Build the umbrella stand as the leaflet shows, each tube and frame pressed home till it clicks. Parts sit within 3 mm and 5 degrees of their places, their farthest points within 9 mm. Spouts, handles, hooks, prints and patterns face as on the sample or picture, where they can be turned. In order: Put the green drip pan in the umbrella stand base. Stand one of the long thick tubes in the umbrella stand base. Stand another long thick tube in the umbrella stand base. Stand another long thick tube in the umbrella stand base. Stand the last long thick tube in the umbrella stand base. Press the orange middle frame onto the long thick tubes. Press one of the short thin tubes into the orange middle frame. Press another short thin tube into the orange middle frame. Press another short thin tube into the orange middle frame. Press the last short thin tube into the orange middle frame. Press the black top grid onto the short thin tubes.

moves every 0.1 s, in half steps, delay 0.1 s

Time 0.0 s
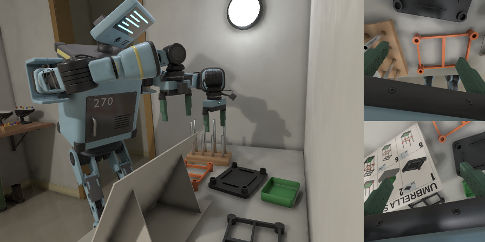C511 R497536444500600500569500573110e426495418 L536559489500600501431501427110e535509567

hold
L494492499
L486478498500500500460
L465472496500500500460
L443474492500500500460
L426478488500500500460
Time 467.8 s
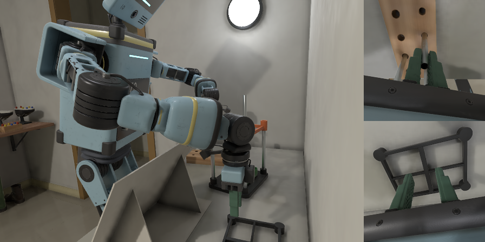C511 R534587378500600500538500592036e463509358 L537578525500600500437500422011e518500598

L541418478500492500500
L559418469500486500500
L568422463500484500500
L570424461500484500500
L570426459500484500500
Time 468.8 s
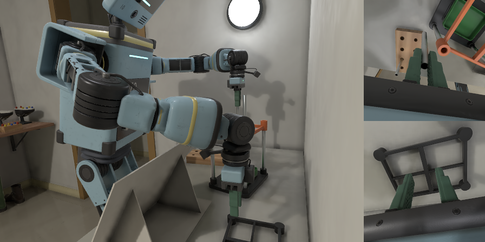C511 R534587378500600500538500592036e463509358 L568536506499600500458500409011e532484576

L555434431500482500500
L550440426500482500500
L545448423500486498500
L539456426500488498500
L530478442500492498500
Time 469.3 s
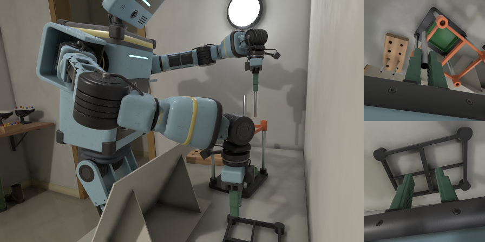C511 R534587378500600500538500592036e463509358 L583517485500600500473500404011e536474543

L521498462
L511506482
hold
hold
hold
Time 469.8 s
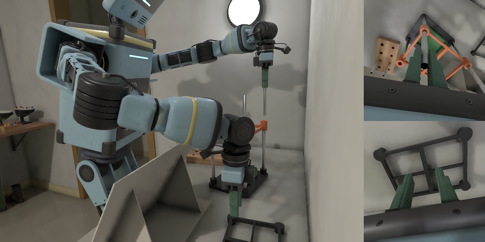C511 R534587378500600500538500592036e463509358 L587516478500600500476500403011e535473535

L500518498500500502500
L498532498
L498534498
L498524500
L498522500
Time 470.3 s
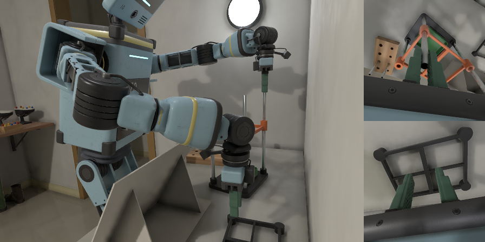C511 R534587378500600500538500592036e463509358 L586521477500600500475500403011e536476536

L500520500
L500522500
L500526500500500502500
L502518502
hold
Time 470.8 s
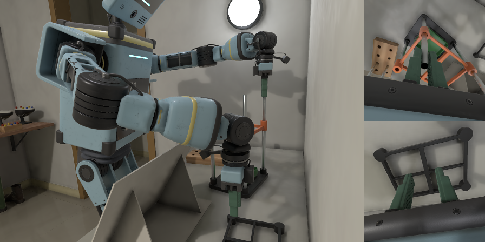C511 R534587378500600500538500592036e463509358 L586525477500600500476500403011e536478536

hold
hold
L500522500
L500530500
L500534500
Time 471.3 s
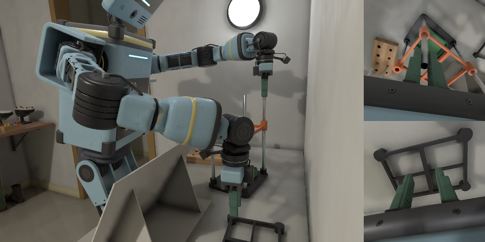C511 R534587378500600500538500592036e463509358 L586525477500600499476499403011e536478536

L500540502
hold
hold
L502522502
L502514502
L502512502
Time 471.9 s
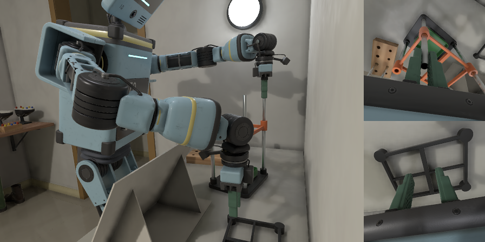C511 R533588378500600500538500592036e463509358 L586526477500600500476500403011e536479536

L500510502
hold
hold
L500504500
L500498502
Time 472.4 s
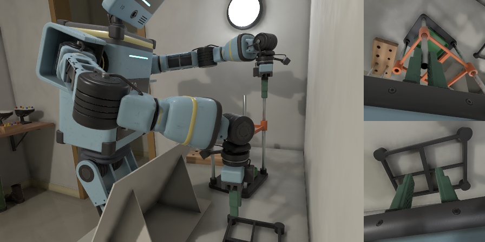C511 R534587378500600500538500592036e463509358 L586526477500600500475499403011e536479536

hold
hold
hold
hold
L500498500500500500513
hold
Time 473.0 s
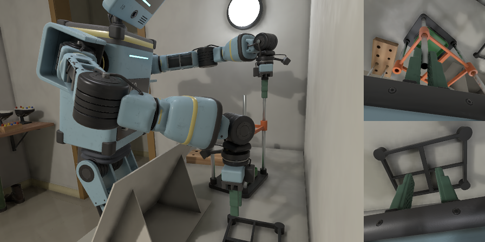C511 R534587378500600500538500592036e463509358 L586526477499600499475499403011e536479536

hold
hold
L500500500
L500482500
L500464500
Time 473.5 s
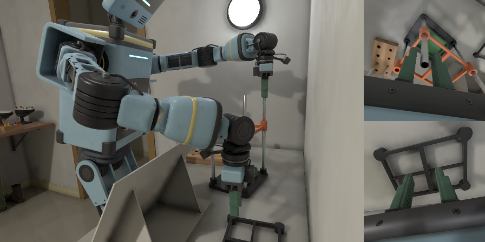C511 R534587378500600500538500592036e463509358 L586526478499600499476499403024e536478536

L500460500
L500468500
L500482500
hold
hold
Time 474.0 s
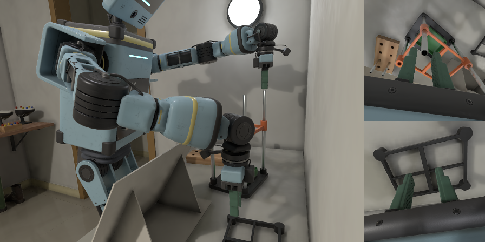C511 R534587378500600500538500592036e463509358 L586517478499600500476499403024e535474535

L500502500500500500476
hold
hold
hold
L500502500
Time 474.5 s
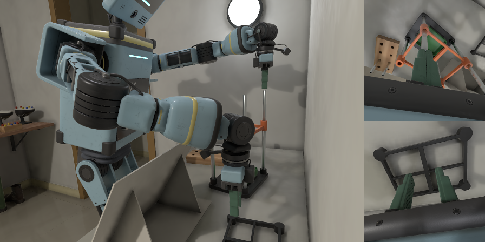C511 R534587378500600500538500592036e463509358 L586517478499600500476499403000e535474535

L500508500
L498514500
L498516500
L500514500
hold
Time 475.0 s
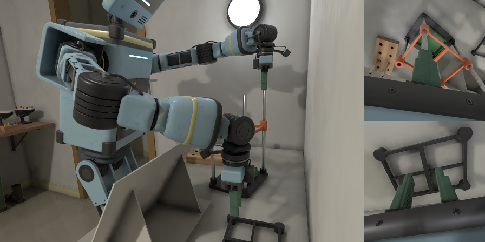C511 R534587378500600500538500592036e463509358 L586518478500600499476499403000e536474536

L500516500
hold
hold
L502524500
L502532500
L500540500
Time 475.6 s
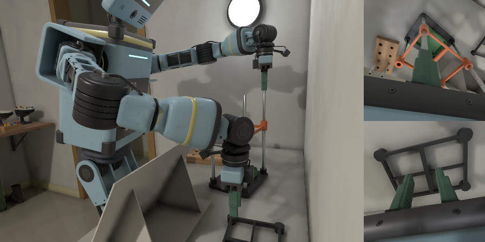C511 R534587378500600500538500592036e463509358 L586518477500600499476499403000e535475536

L502546502
L502548502
L504546501
L505538503
L505530503
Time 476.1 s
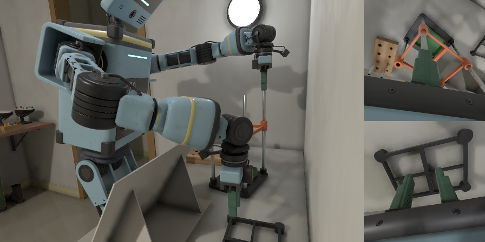C511 R533588378500600500538500592036e463509358 L586519477501600498475499403000e535475536

L502522502
L502516502
L502514502
hold
hold
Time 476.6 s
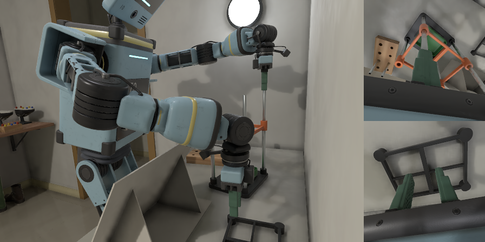C511 R534587378500600500538500592036e463509358 L586519477500600499475499403000e536475536

hold
L500496500
L498480502
L481478508
L459494518500500500534
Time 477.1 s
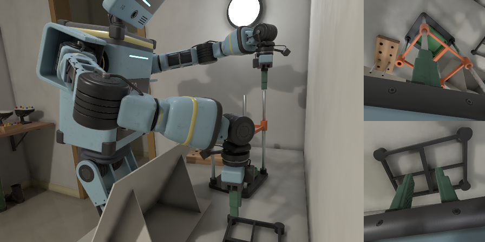C511 R534587378500600500538500592036e463509358 L586517478499600500476499403000e536474536

L438514530e504504577
L425524536
L418532541
L417540546
L420544551
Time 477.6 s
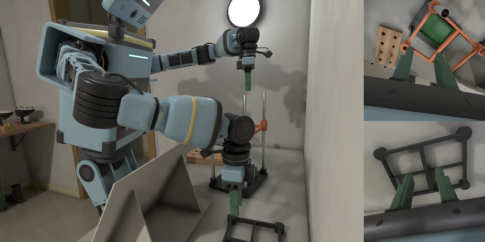C511 R534587378500600500538500592036e463509358 L569520486500600500476500403034e536475556

L426550554
L433556557
L438562560
L442564561
L444564561
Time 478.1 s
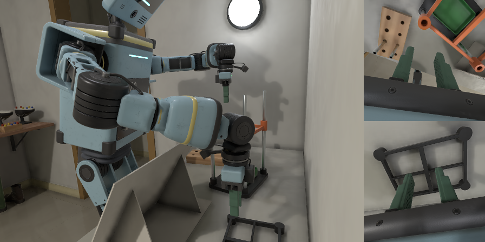C511 R534587378500600500538500592036e463509358 L549533501500600499475499403034e531483577

L444562561502500500500
L444562563e464520561
L446564563e460518562
L448564562
L452564560
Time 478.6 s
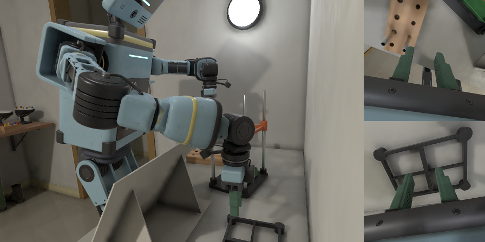C511 R534587378500600500538500592036e463509358 L534551518500600500475500403034e522489595

L457562553
L470554536
L482542522
L492522510
L498508502
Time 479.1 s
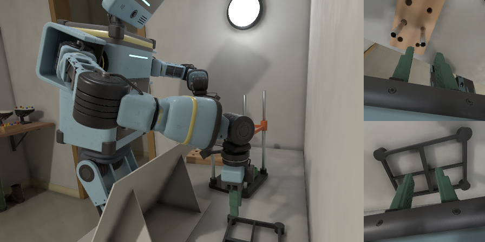C511 R534587378500600500538500592036e463509358 L524566530500600499475499403034e512495605

hold
hold
L500522500502498500500
L500544500
L500558500
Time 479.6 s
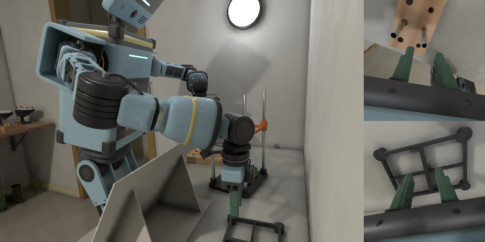C511 R534587378500600500538500592036e463509358 L524568530500600500476500403034e512496605

L502560502
L500554502
L500542500
L500522500
hold
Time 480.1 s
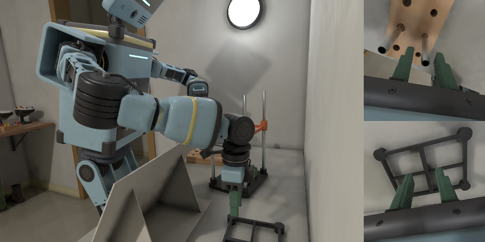C511 R534587378500600500538500592036e463509358 L524583530500600500476500403034e513503603

L500500500
L500500500502500500466
hold
hold
hold
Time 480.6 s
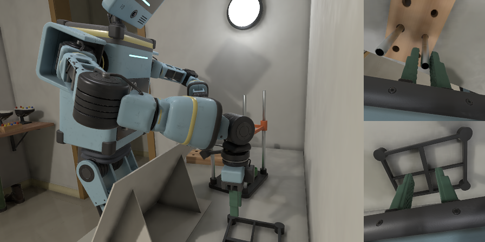C511 R534587378500600500538500592036e463509358 L524584530500600501476501403012e513503602

hold
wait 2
L500476500e503482504
L500450498
L498428490
L498420476
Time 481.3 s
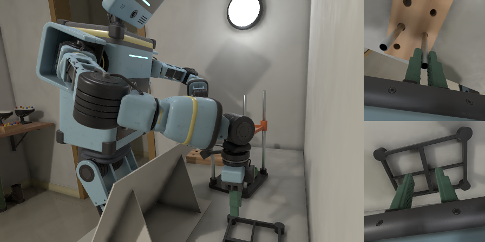C511 R534587378500600500538500592036e463509358 L524578530500600501476501403011e513500603

L496416456498500500500
L493418438
L491418428
L492420424e552468430
L496422423500500502500
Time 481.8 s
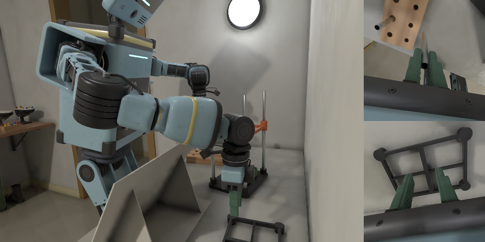C511 R534587378500600500538500592036e463509358 L523556518500600500476501403011e521493595

L499422425
L502422424
L506424422
L510430419
L511436415
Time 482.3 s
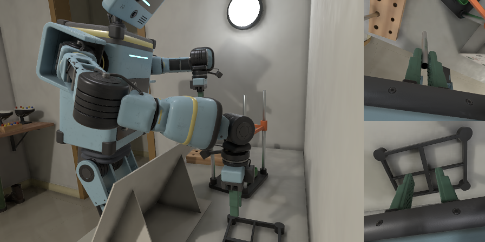C511 R534587378500600500538500592036e463509358 L523534497500600501476501403011e533483573

L514442410498500500500
L518448409e508464411
L520454411
L519460415
L514478432
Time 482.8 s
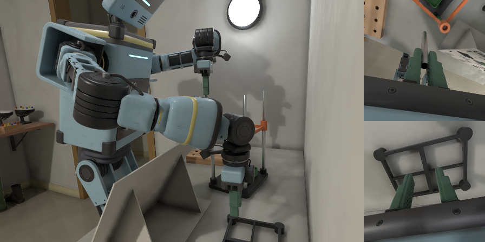C511 R534587378500600500538500592036e463509358 L527519472499600501476501403011e536474549

L510496453
L506504479
L503502495
hold
hold
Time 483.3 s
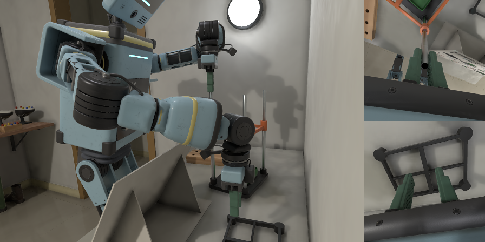C511 R534587378500600500538500592036e463509358 L529516461500600501476501403011e536472538

L498518500
L498534500498500502500
L498534502
L498524502
L498520500
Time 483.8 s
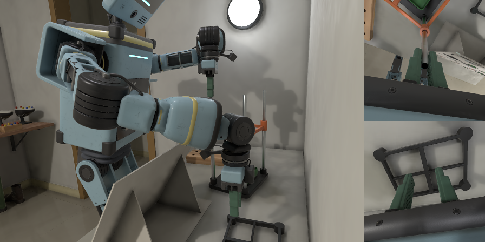C511 R534587378500600500538500592036e463509358 L529521462499600500476500403011e536476539

L500520500
L500520500
L502524500502500500500
L500518500
hold
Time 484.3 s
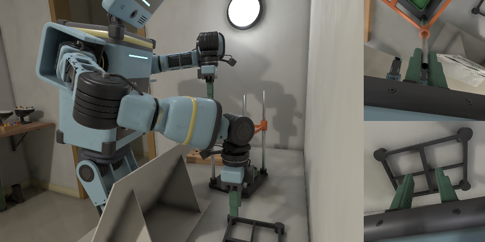C511 R534587378500600500538500592036e463509358 L529525462499600500476500403011e536478539

hold
hold
L502520502
L502528502
L502532502
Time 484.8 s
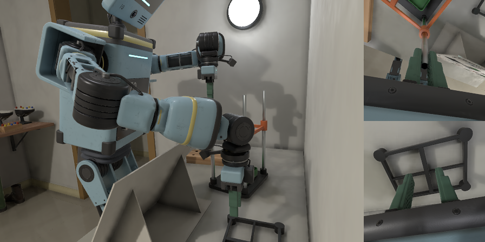C511 R534587378500600500538500592036e463509358 L529526462499600500476500403011e536478539

L502536502
L500530502
L500528502
L500520502
L500512502
L500510502
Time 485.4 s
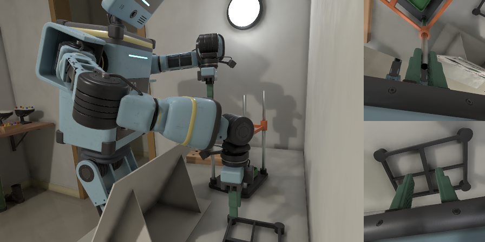C511 R534588378500600500538500592036e463509358 L529527461500600500476500403011e536479539

hold
hold
hold
L500504502
L500498502
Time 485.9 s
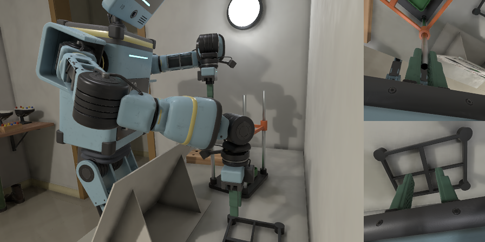C511 R534587378500600500538500592036e463509358 L529527461500600500476500403011e536479539

hold
hold
hold
hold
L500498502500500500523
hold
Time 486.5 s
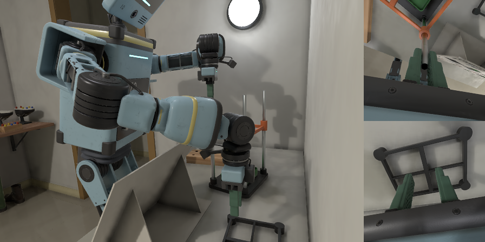C511 R534587378500600500538500592036e463509358 L529527462500600500476500403011e536479539

hold
hold
L500498498
L500480498
L500458500
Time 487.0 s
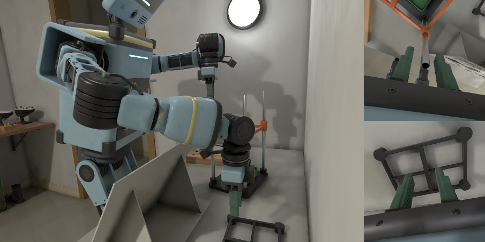C511 R534587378500600500538500592036e463509358 L529526462500600500476500403034e536478539

L501446506
L501446514
L504466536
L507488560
L509510582e501504581
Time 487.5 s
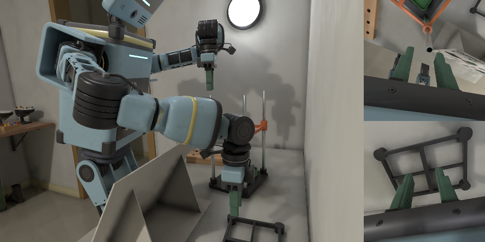C511 R534587378500600500538500592036e463509358 L529514465500600500476500403034e536472542

L509524594
L507536594
L507546592
L506552588
L506556586502500500500
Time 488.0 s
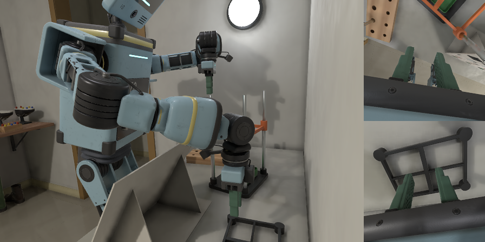C511 R534587378500600500538500592036e463509358 L532521490499600499476499403034e534477567

L505560584
L503562583
L501562581
L499560582e453518578
L495558582
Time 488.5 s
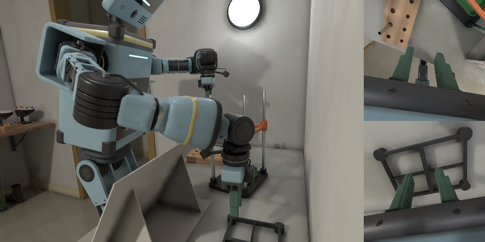C511 R534587378500600500538500592036e463509358 L533539515499600500476500403034e522487594

L493558583
L493558583502500498500
L491560583
L491564571
L492566558
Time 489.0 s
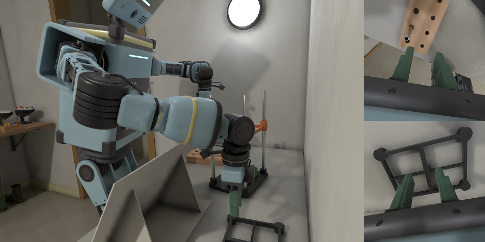C511 R534587378500600500538500592036e463509358 L531554535500600500476500403034e509491610

L497556537
L497540519
L499520506
L500506500
hold
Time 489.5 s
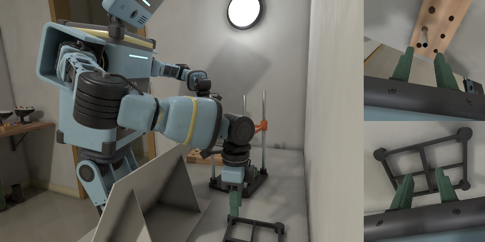C511 R534587378500600500538500592036e463509358 L530567544500600500476500403034e502493615

hold
L500522500
L500544498
L500558498
L500560500
L500552500e510514490
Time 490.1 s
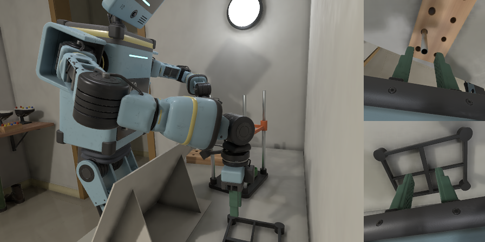C511 R534587378500600500538500592036e463509358 L530575544500600500476500403034e503496613

L500540500
R500500500 L500520500
L498506500
hold
L500500500500500500466
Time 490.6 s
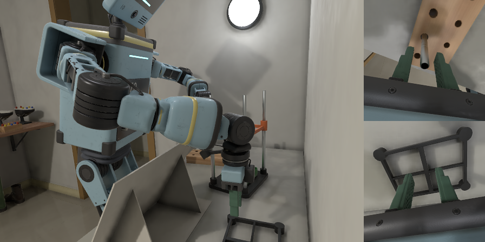C511 R534587378500600500538500592036e463509358 L529584544500600500476500403034e505499612

hold
hold
hold
hold
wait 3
L500476500
